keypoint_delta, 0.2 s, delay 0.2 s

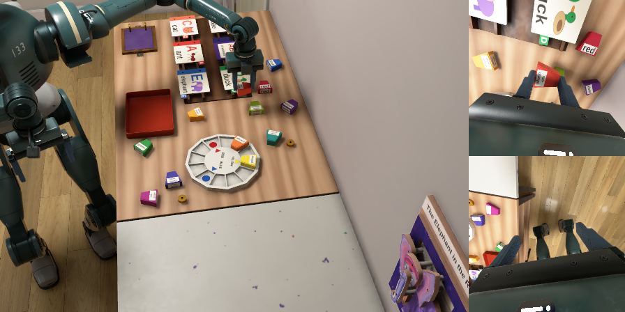R -453 946 843, 0 100 0, -85 0 -52, 110. L 29 1079 1308, -1 100 1, 99 1 17, 44. Base. Camera 1173, 0 73 68, 100 0 0

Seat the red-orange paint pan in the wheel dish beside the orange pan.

L479506430486500457513499543 B500500500
